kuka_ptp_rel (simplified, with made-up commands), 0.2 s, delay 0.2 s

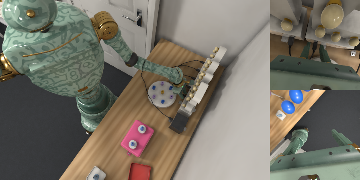R joints -30 142 -1 59 -61 99 131, 470 -543 468, 0 0 -100, 0 -100 0, 110. L joints 8 16 36 87 37 -82 18, 412 569 51, 44 25 -86, 50 -87 0, 32. Torso joints 421. Base. Camera 646 97 1102, -37 17 -91, 47 88 -2

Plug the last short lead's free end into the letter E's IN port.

L: PTP_REL {A1 -1.11, A2 -1.11, A3 1.78, A4 7.11, A5 3.08, A6 -7.53, A7 2.95}
